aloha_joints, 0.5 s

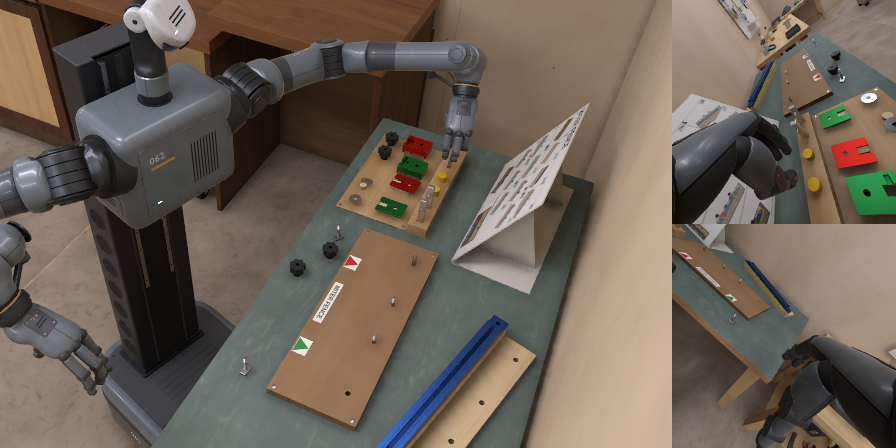R joints -49 63 69 139 103 -77 -9, 338 -420 183, 0 0 -100, 91 42 0, 96, tips 17 -13 122, 29 106 123, 6 107 125, -18 107 121. L joints -14 79 33 84 113 -93 -64, 409 584 121, 0 -1 -100, -58 81 -1, 23, tips 17 -28 122, 25 -67 124, 6 -69 124, -13 -40 66. Torso joints 626. Camera 1068 -648 1179, -45 55 -70, 74 67 6
[-0.247, 1.385, 0.570, 1.468, 1.970, -1.622, -1.118, 0.24, 0.017, -0.028, 0.122, 0.025, -0.067, 0.124, 0.006, -0.069, 0.124, -0.013, -0.040, 0.066, -0.858, 1.103, 1.200, 2.427, 1.798, -1.343, -0.156, 1.00, 0.017, -0.013, 0.122, 0.029, 0.106, 0.123, 0.006, 0.107, 0.125, -0.018, 0.107, 0.121, 0.626]

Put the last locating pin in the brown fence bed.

[-0.274, 1.338, 0.557, 1.291, 1.895, -1.568, -1.202, 0.27, 0.017, -0.026, 0.123, 0.025, -0.068, 0.124, 0.006, -0.067, 0.124, -0.013, -0.040, 0.067, -0.858, 1.102, 1.197, 2.426, 1.796, -1.341, -0.158, 1.00, 0.017, -0.013, 0.122, 0.029, 0.106, 0.124, 0.006, 0.107, 0.125, -0.018, 0.107, 0.121, 0.627]
